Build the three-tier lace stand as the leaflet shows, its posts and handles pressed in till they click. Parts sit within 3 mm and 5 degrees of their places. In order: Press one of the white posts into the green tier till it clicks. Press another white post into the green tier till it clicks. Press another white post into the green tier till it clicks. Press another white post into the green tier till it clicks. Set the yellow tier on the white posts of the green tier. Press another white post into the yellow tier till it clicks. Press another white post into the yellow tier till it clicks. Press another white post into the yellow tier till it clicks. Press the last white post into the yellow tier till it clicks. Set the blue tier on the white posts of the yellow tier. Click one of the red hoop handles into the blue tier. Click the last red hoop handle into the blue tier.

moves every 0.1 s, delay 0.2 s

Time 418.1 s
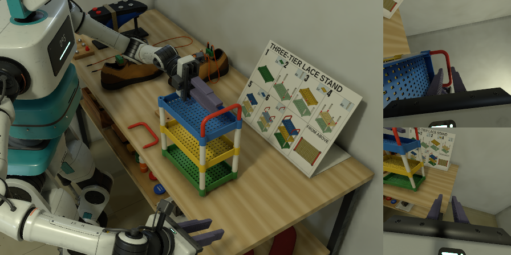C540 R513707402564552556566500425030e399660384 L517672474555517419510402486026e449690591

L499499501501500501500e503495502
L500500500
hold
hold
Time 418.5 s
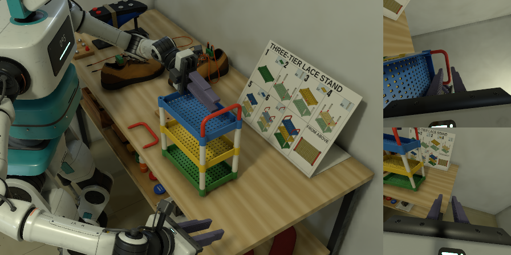C540 R513707402564553556566500425030e399660384 L516670475555521419512402483026e450688592

hold
hold
L501501499
hold
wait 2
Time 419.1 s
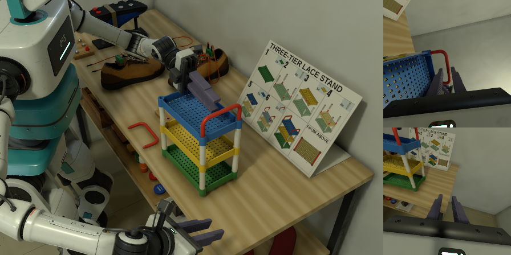C540 R513707402564553556566500425030e399660384 L516670475555521419512402483026e450688591

B500500505
B500500519
R501500501 L500500501 B500500534
L501500502 B500500540
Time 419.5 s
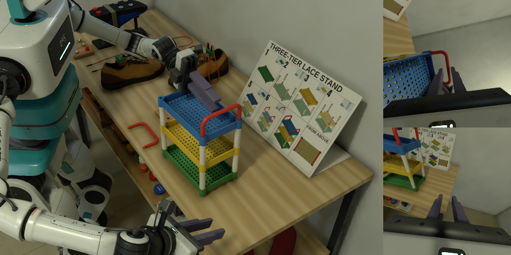C540 R516707405563552558568500427030e402660385 L517670478557521421513402483026e449688593

B500500534
B500500519
R499500498 L499500498
hold
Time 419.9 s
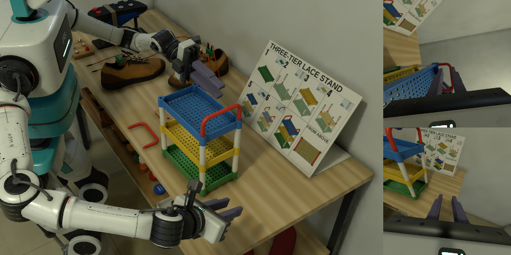C540 R527707420556553564575500434030e415660389 L521670493564521426514402485026e441688601

hold
hold
hold
L491499508504503497500
L481498517508507495500
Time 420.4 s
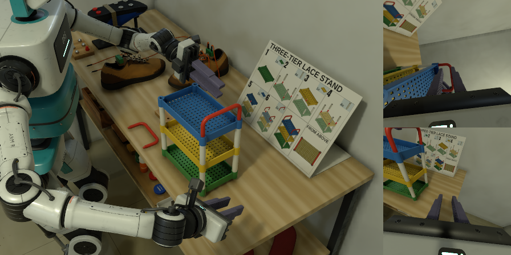C540 R526707419557553563575500433030e415660388 L520670492564521426514402484026e441688600

L474497523510509493500
L472498524511510492500
L471500525512511492500
L471502525513511492500e488475539
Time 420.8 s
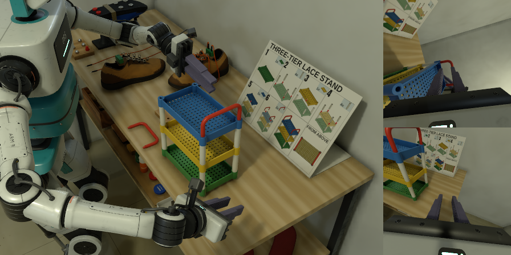C540 R526707419557552564575500434030e415660388 L512669500559525423504404472026e438682615

L472505524513511492500e486476536
L472507523512511492500e483479532
L473510522512511492500e482483528
L474513522512511492500
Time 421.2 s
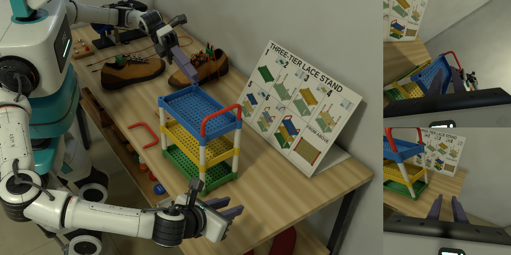C540 R526707419557552564575500434030e415660388 L499671511550533420486412455026e432672630

L476518520512511492500
L477523519513511492500
L478529517513511492500
L480532515512511492500
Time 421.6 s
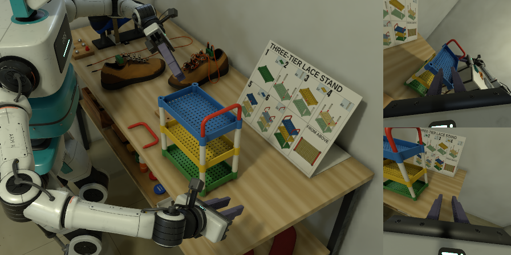C540 R526707419557552564575500434030e415660388 L488677521542541419467424444026e424668640

L481534514512511492500
L481535514513511492500
L481536513513511492500
L482537512512511492500
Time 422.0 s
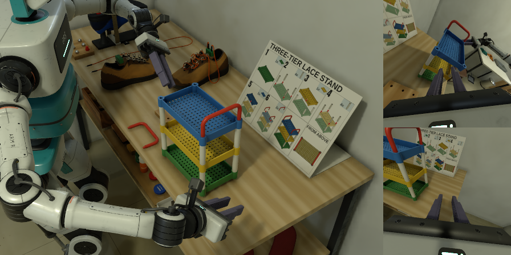C540 R526707419557552564575500434030e415660388 L479692527535552422449441438026e417668644

L482537512512511492500
L482537511513511492500
L482537511513510492500e493500503
L483537510512510492500e493501503
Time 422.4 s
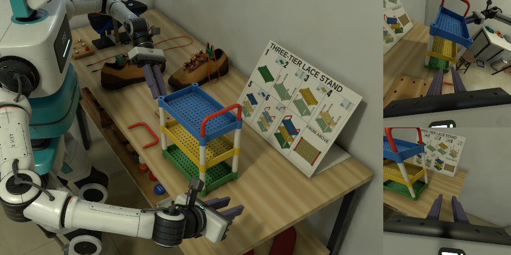C540 R526707419557552563575500433030e415660388 L471708533529562427432460439026e412669646

L483539509512510491500e495505500
L484541508512510492500
L490536504508507495500
L496528500505504497500
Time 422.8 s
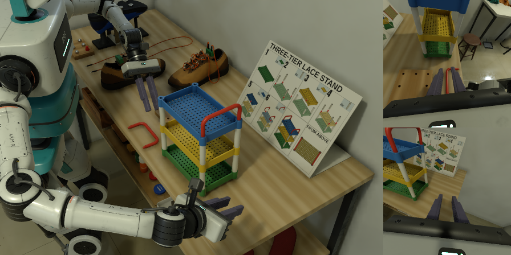C540 R526707419557553563575500433030e415660388 L464725537528571435419481445026e409671647

L499515499
L499505500
L500500500
hold
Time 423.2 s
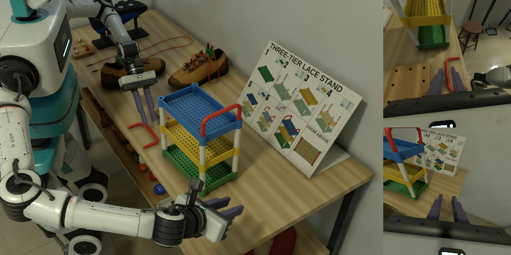C540 R526707419557553563575500433030e415660388 L462735537527574438415488448026e409674645

hold
hold
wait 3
L502510497
L503520494
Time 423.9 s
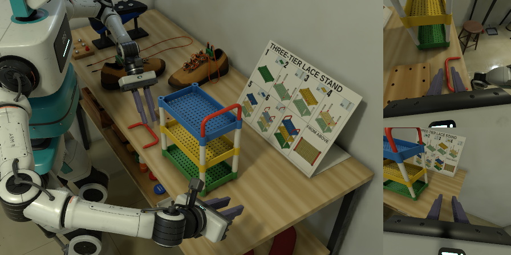C540 R526707419557553563575500433030e415660388 L462735537527574438415488448026e409674645

L503521493
L503516495
L501509497
L500503499
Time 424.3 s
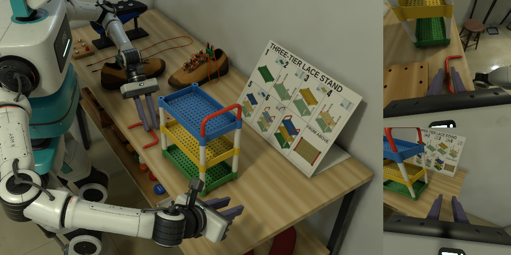C540 R526707419557553563575500433030e415660388 L463743535527574438415488448026e411679642

hold
L500501500500500501474
hold
hold
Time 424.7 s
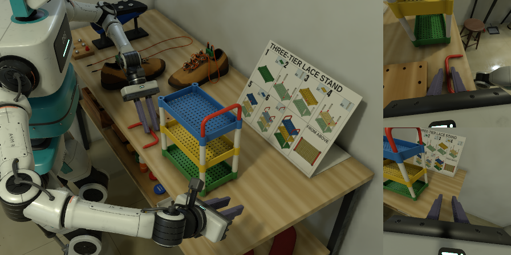C540 R526707419557553563575500433030e415660388 L463743535527574438415488448026e411679642

hold
hold
hold
hold
